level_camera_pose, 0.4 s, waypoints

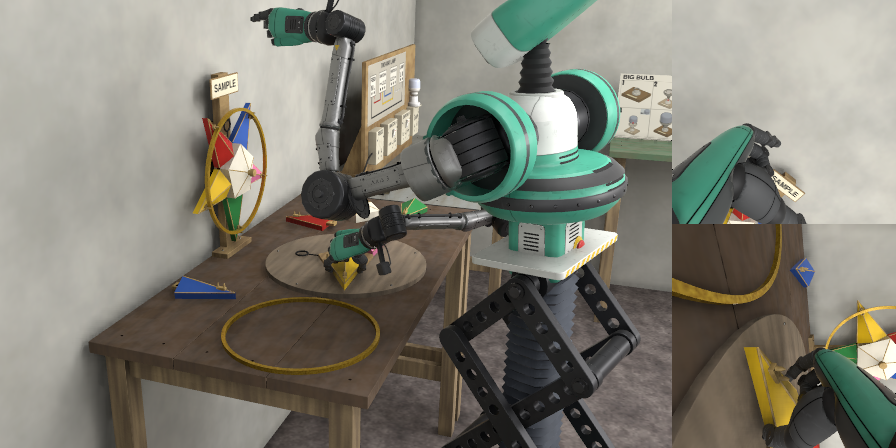R 22 688 1659, 1 77 64, -100 -1 3, 36, tips 16 12 124, 15 82 125, 6 45 63, -10 43 56, -22 42 51. L -119 110 1661, -19 13 97, 98 10 17, 72, tips 15 12 123, 15 -106 124, 6 -44 74, -10 -40 66, -21 -39 60. Base. Camera 720, 0 33 95, 100 0 0
R505672665501577564400499503036t500500500i500500500m500500500r500500500l500500500 L470527665481513597598510517072t500500500i500500500m500500500r500500500l500500500 B500500500

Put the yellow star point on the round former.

R505674665501577564400499503021t501512499i501488499r500499500
